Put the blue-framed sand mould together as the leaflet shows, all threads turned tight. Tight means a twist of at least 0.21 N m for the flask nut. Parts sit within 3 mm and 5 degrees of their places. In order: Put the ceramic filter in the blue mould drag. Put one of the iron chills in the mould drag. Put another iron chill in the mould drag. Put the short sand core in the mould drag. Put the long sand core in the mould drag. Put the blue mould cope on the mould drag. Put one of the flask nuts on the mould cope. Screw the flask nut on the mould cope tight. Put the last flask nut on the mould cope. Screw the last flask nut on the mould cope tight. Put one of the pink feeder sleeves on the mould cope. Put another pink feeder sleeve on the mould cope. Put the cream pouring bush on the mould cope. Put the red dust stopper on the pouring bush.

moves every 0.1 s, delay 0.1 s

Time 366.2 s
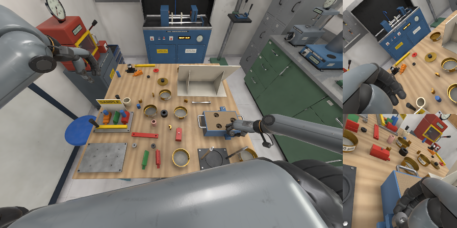C557 R591657318500600500422500562019t512531622i525564623m506570624r487541558e627545245 L424574345500600500493500400026t516475624i525432624m506432625r487460567e375558249 E489557

R502500503
Rt511529487r500501499
Rt509522492i499492498m500486495
Rt503508498i500497499m500495498
Rt500499500i500501500m500501500r500499501
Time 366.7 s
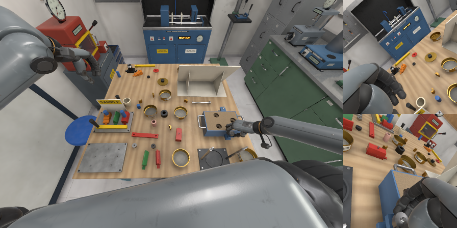C557 R591657318499600500422499563019t512531622i525564623m506570624r486542557e627545245 L424574344500600500493500400026t516475624i525432624m506432625r487460567e375558249 E489557

Rt500499500m500501500
Rt501499500i500502500m500502500
R502500502t501499500i500502500m500502500
Rt501494500i500505500m500504500r500500501
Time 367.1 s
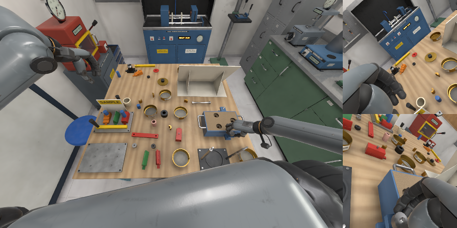C557 R591657318499600500423499563025t512528622i525568624m506572624r487541558e627545245 L424574344500600500493500400026t516475624i525432624m506432625r487460567e375558249 E489557

Rt503492500i501506500m500502500r500499505
Rt504493501i501507501m500499500r500499505
Rt503497501i500503501m500498500r500499506
Rt502499501i500499501r500500505
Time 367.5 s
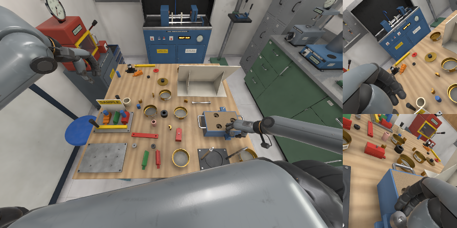C557 R592657318500600500423499563037t516521623i526575625m506573624r487540563e627545245 L424574344500600500493500400026t516475624i525432624m506432625r487460567e375558248 E489557

hold
Ri500498500
hold
hold
R500499500500481499500e500520495 Le500500500
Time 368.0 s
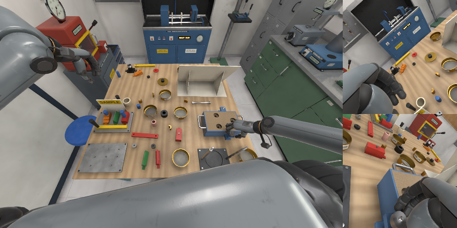C557 R592657318500600500423499563035t516520624i526572625m506573624r487540566e627545245 L424574344500600500493500400026t516475624i525432624m506432625r487460567e375558248 E489557

R500499501500462499500t500503500i500496500m500497500
R500499501500454501500t500509500i499491500m500492500e498535513
R500500500500456501500t500512500i499488500m500488500
R500500501500473500500t500511500i499494500m500492500
